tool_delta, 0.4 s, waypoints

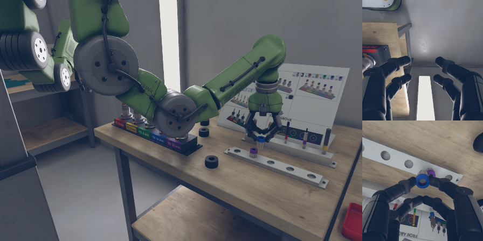R 238 330 670, 5 99 13, -94 1 33, 17, tips 19 -16 146, 18 17 146, -18 6 142, -18 -6 143. L -438 265 1088, 9 99 10, -75 0 67, 42, tips 18 29 146, 18 -29 146, -18 -29 147, -18 29 147. Base. Camera 425, -1 38 93, 100 4 0

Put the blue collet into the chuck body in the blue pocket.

R464641466499500502485t500513494i500480492m500492496r500508496 L500501500500500500501t500500500i500500500m500500500r500500500 B500500500
